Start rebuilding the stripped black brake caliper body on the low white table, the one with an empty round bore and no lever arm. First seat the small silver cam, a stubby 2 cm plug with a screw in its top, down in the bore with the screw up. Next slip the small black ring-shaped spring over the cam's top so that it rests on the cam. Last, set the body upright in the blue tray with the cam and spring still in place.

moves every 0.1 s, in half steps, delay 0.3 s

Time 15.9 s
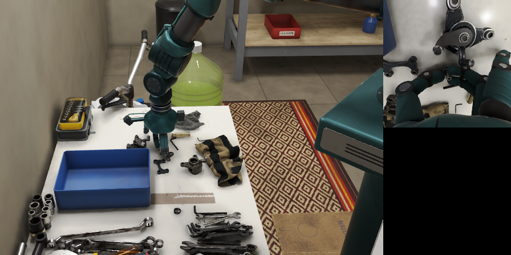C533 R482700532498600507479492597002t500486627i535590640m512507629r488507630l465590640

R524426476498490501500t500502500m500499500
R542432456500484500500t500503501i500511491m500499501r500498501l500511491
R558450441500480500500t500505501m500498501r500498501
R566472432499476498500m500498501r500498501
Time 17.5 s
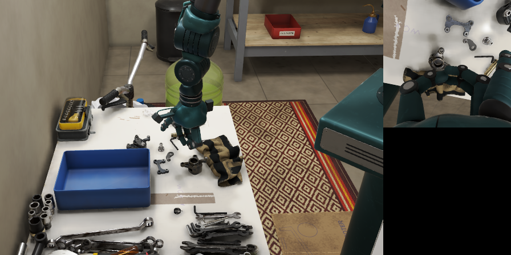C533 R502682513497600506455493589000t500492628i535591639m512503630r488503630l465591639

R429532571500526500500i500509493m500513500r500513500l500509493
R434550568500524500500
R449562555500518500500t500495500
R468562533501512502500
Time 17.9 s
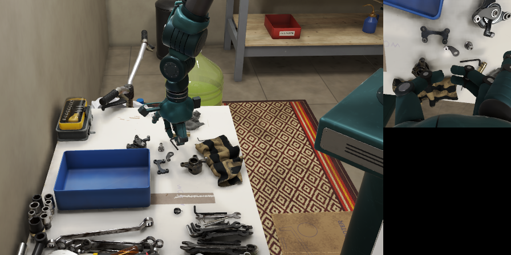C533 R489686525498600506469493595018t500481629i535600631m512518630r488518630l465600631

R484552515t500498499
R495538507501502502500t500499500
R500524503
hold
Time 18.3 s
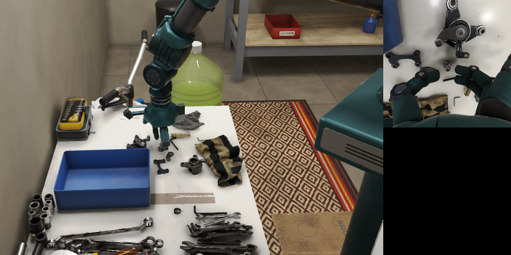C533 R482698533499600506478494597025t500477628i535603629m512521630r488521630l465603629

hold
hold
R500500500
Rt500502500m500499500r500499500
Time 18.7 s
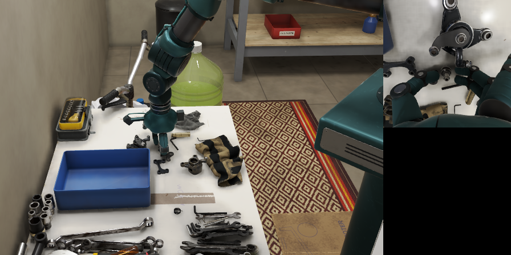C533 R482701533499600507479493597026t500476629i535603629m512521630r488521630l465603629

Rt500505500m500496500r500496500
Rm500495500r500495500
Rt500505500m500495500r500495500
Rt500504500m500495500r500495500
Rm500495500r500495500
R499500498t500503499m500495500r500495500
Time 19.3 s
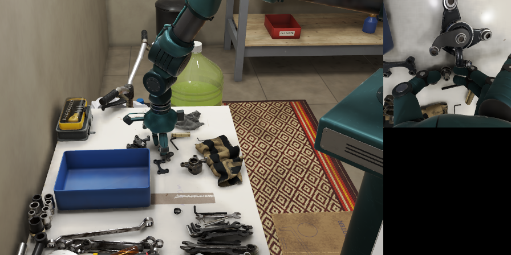C533 R482701533499600507479493597018t500480629i535603629m512517630r488517630l465603629

Rt500504499m500495500r500495500
Rm500495500r500495500
Rt500499500m500495500r500499500
Rt500501499m500499499r500499499
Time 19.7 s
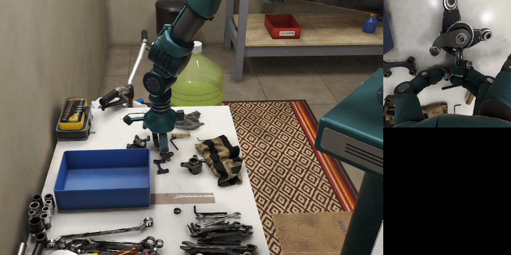C533 R481701533498600507479493597010t500483629i535603629m512511630r488511631l465603629

Rt500503498i500497502m500498498r500498498l500497502
Rt500503498i500494505m500499498l500494505
Rt500504499i500494505m500498499r500497499l500494505
Ri500494505l500494505
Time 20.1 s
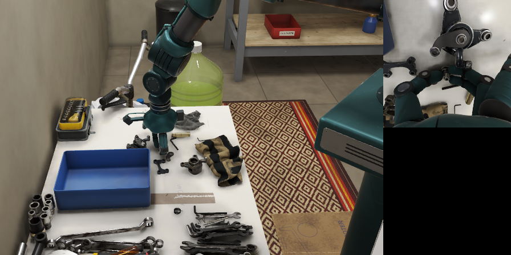C533 R481701533499600507479493597009t500483629i535602630m512510631r488510631l465602630

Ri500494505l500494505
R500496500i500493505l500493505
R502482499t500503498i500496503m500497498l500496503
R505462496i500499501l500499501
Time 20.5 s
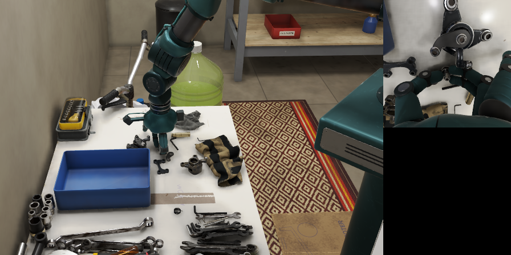C533 R481701533499600507479493597009t500484629i535595636m512510631r488511631l465595636

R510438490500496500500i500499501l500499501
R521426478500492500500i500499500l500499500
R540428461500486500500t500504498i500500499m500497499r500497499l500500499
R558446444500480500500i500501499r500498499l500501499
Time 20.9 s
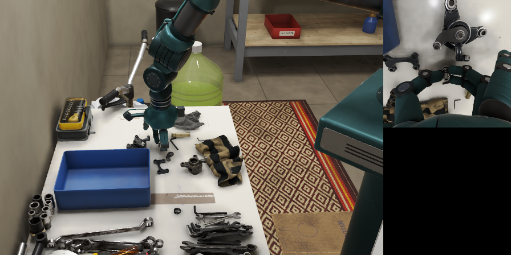C533 R483694532498600507478493597007t500484628i535592638m512509630r488510631l465592638

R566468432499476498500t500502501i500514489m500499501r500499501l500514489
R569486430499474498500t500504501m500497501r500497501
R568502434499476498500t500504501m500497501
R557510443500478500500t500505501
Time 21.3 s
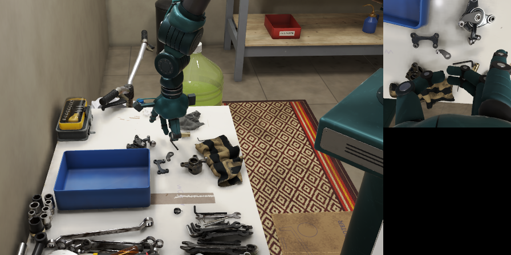C533 R493682522497600507465493593001t500487627i535590639m512507629r488507630l465590639

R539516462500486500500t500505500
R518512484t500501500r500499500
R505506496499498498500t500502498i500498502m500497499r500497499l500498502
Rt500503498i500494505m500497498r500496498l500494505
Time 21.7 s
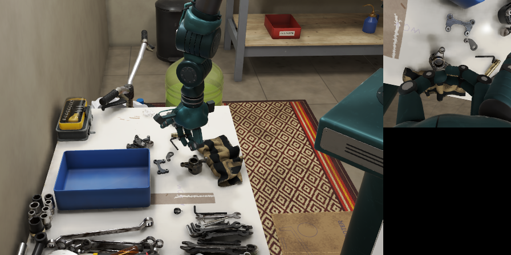C533 R504683510496600507452492587000t500491628i535602630m512504630r488504631l465602630

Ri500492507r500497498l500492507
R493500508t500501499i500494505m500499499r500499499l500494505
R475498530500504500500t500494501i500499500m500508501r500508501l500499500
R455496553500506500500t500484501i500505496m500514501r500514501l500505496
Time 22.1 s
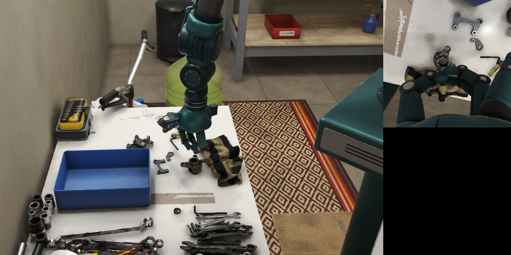C533 R505684510496600506451493587000t500492628i535598634m512503630r488503630l465598633

R440494573499508498500t500481502i500504497m500518501r500518501l500504497
R432496582499508498500t500482501i500505496m500517500r500516500l500505496
R427498586500508500500t500488501i500504496m500513500r500513500l500504496
R429502581500508500500i500504496l500504496
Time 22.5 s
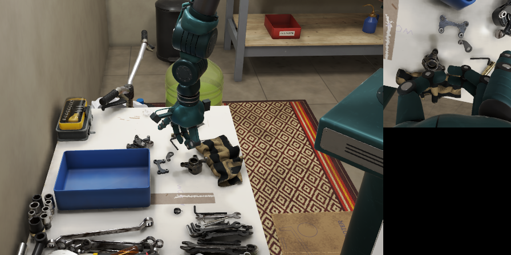C533 R497684519497600506454494589013t500483629i535597634m512514630r488514631l465597634

R426510581498508501500r500504500
R432528569498506501500m500501500
R450558537500504500500t500499500
R469578512
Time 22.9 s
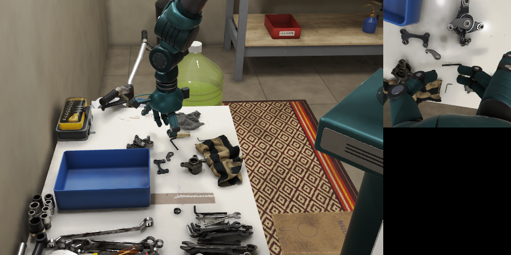C533 R482684536498600505459495591035t500472629i535599633m512526631r488526631l465599633

R483574498
R490554497
R495536494
R498522497
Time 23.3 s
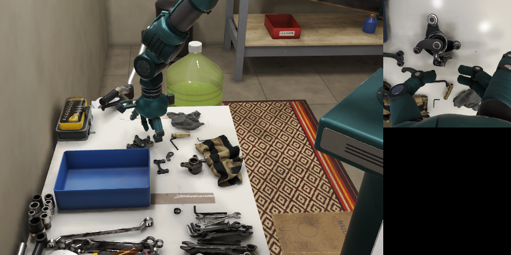C533 R474697541499600504461496592037t500471629i535599633m512527631r488526631l465599633

R499510498
hold
hold
R500502500t500503500m500497500r500497500
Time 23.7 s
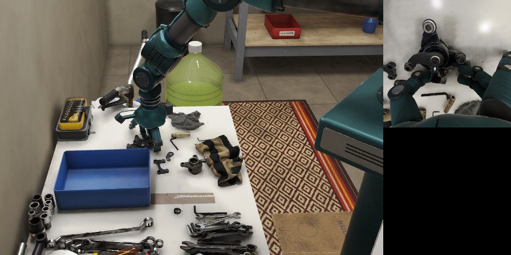C533 R474702540498600505461495592037t500471629i535599633m512527631r488526631l465599633

R500504500t500505500m500495500r500495500
Rm500495500r500495500
Rm500495500r500495500
Rt500503500m500495500r500495500
Rm500495500r500495500
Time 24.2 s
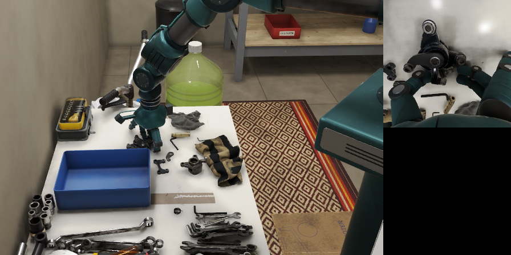C533 R474702540498600505461495592030t500474628i535599633m512523631r488523631l465599633

Rt500503500m500495500r500495500
Rt500503500m500495500r500495500
Rt500499500m500501500r500495500
Rm500501500r500495500
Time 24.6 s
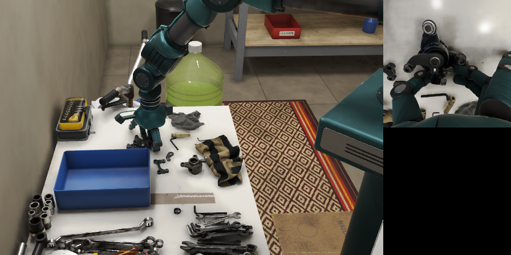C533 R474702540498600505461495592023t500476628i535599633m512518631r488517631l465599633

Rr500495500
Rr500495500
Rr500495500
Rr500495500
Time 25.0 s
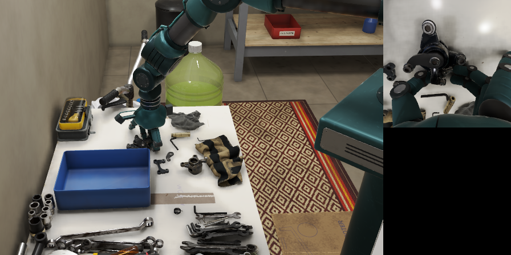C533 R474703540498600505461495592020t500476628i535599633m512518631r488512631l465599633

Rt500502500m500499499r500500499l500504497
Rt500504500i500502498m500497499r500500499l500502499
Ri500499501r500500499l500499501
Rt500504499i500498502m500497499l500495504
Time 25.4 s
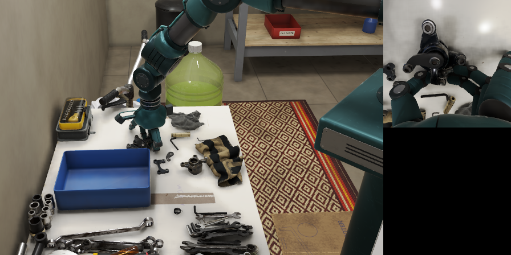C533 R474703540498600505461495592018t500476628i535599633m512518631r488507631l465599632

Ri500497502m500496499r500498499l500495504
Rl500496503
Rt500503500i500498501r500499500l500496503
Ri500496503l500496503
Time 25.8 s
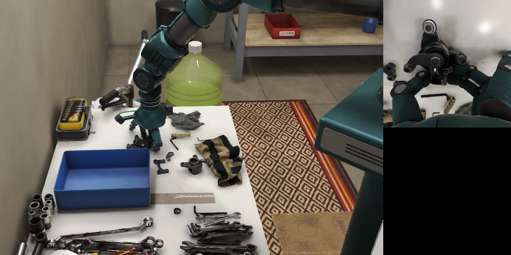C533 R474703540498600505461495592015t500478628i535596635m512518631r488507630l465596635

Ri500494504l500496503
Rl500497502
Rt500503499i500496502l500498501
Ri500496502
Ri500495503l500497502
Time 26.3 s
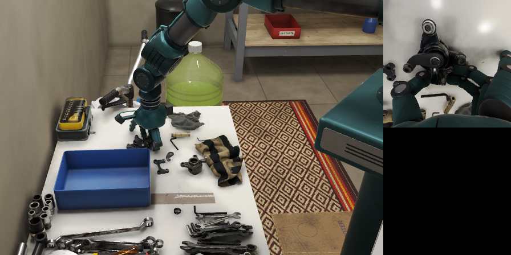C533 R474702541498600505461494592015t500479628i535592638m512518631r488506630l465593637

Rl500496503
hold
Rl500497502
Rl500499501
Rl500499500
hold
Rl500501499
hold
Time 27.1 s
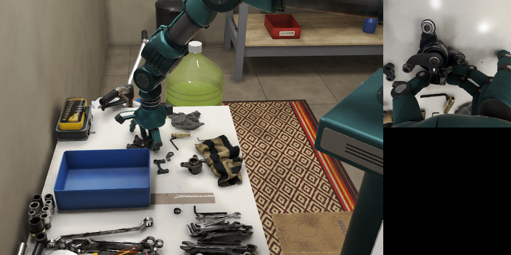C533 R474702541498600506461494592015t500479628i535590638m512518631r488506630l465592638

Rl500503498
hold
hold
hold
hold
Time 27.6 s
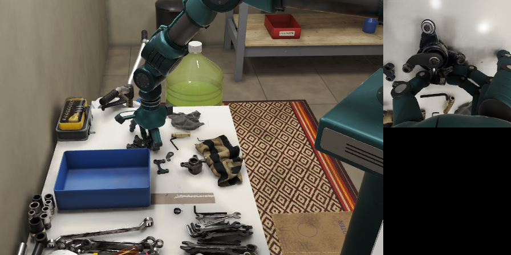C533 R474702541498600506461494592015t500479628i535590639m512518631r488506630l465592638

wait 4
R507500509499496498500
R515496519499490498500
R515494532499478498500
R509496537499466498500t500504499m500495499r500499500
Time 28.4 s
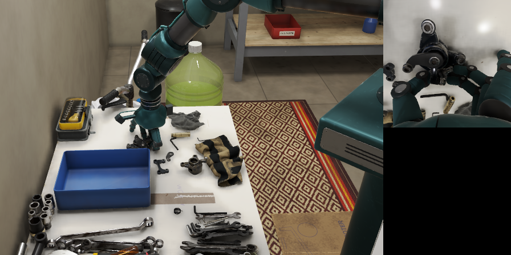C533 R474702541497600505461494592015t500479628i535590638m512518631r488506630l465593637

R502498534499460498500r500498500
R498500530499460498500t500503500
R496500524499460498500r500498500
R494500518499460498500t500503500m500498500r500498500
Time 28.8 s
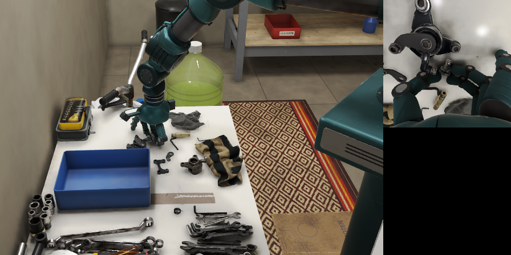C533 R476702547497600505445495583010t500481627i535587640m512514630r488506630l465593637

R492500516499460498500
R494502515497460500500r500498500
R493500513497460500500t500503500m500498500
R493502513500460500500
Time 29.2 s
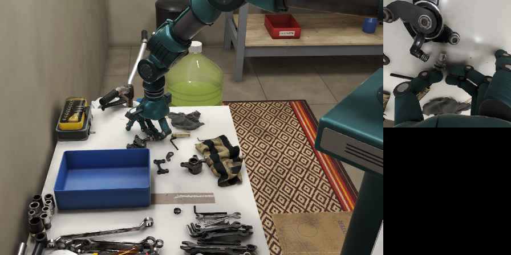C533 R475701552497600503423496564006t500484628i535587640m512512630r488503630l465593637

R492502512500460500500t500502499m500498499
R492500512500460500500t500502499
R492500509500460500500m500498500
R492500509500460500500
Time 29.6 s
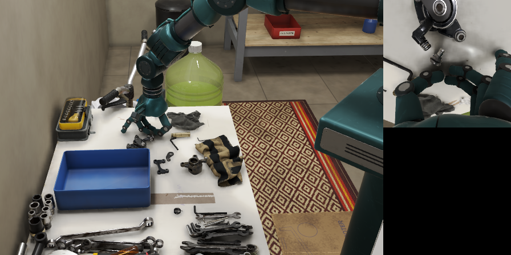C533 R473702554496600502408496540002t500486628i535588640m512510630r488502630l465593637

R493502511500460500500
R493502511500460500500t500501500m500499500
R493502511500460500500
R493502511500460500500t500501500
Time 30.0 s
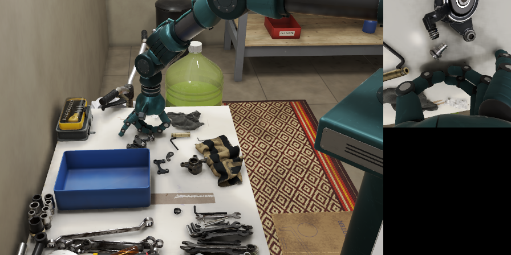C533 R472701556496600500401496512000t500487627i535588640m512508630r488502630l465593637

R490502510500460500500t500501500
R492504509500458500500t500501500
R492504509501460502500t500501500
R493506508501464502500t500501500m500499500
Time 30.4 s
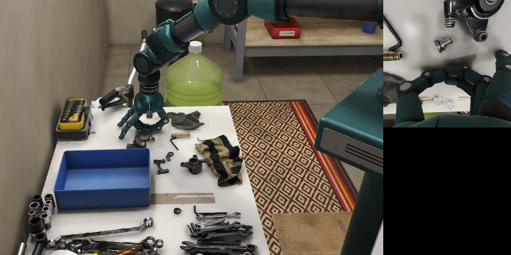C533 R470702559496600499402495483000t500488627i535588640m512508630r488502630l465593637

R495506504500476500500
hold
Rt500501500
hold
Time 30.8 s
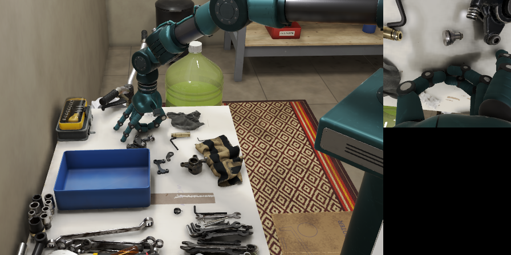C533 R468702560495600498410494458000t500488627i535589639m512507630r488502630l465593637

hold
R505486496503514498500t500499500i500499501m500501500r500502500l500502499
R507470492505528496500t500493501i500504497m500508501r500510501l500504497
R505464491506536495500t500487503i500511492m500514501r500519501l500505496
R507474489508538494500t500486502i500513490m500515501r500519501l500506495
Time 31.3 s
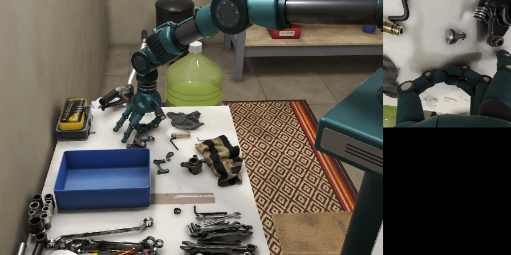C533 R469702560495600497410494456000t500489627i535590639m512507630r488502630l465593637

R510480490509538493500t500489501m500511500r500514500
R510484487511540494500l500504497
R510486487512538496500
R510490487513538494500l500504496
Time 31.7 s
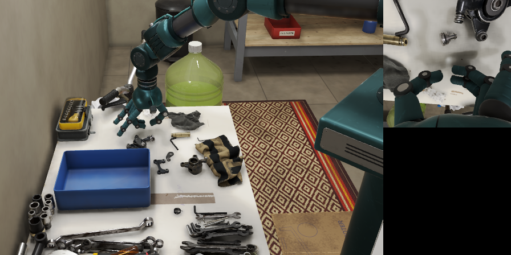C533 R470696559498600503402499480022t500479629i535599632m512520631r488519631l465597634

R510490487513538494500l500503497
R509492485513538494500t500499500
R510494487515538496500
R510496484516536498500
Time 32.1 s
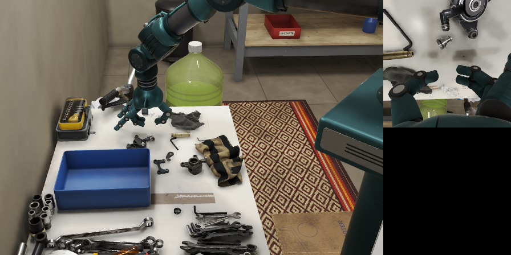C533 R472694556503599511400502508030t500475628i535602629m512524630r488523630l465600631

R510496487517536499500
R507494487516536500500
R510496487516536500500
R509498485517536502500
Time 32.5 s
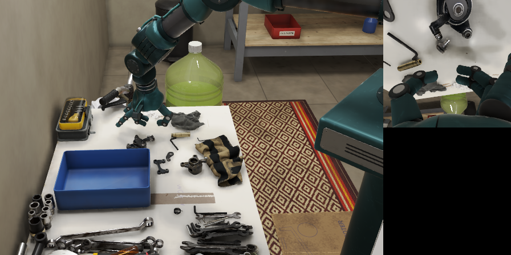C533 R475692554509598519406502534031t500474628i535602629m512524630r488523630l465602629

R508502484518536501500
R505504483517536502500
R501510482517536505500
R495518481515534506500
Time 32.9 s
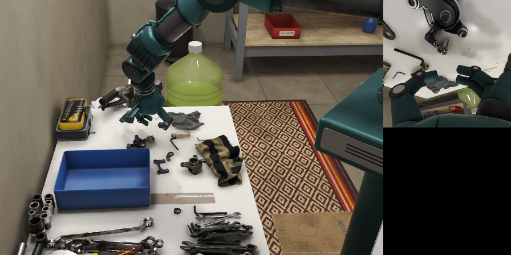C533 R477692551514595527418496557031t500474628i535602629m512524630r488523630l465602629

R485532478511524504500
R481540482505514503500
R479536486502506503500
R485524491
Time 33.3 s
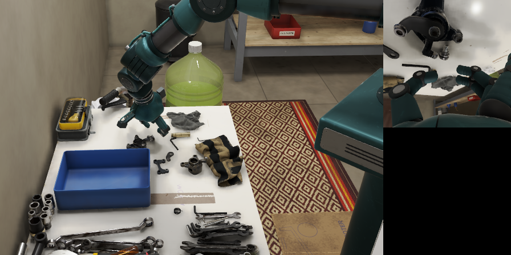C533 R476694547519592534435486575031t500474628i535602629m512524630r488523630l465602629

R492512496
R497504500500500500500
hold
R500500500
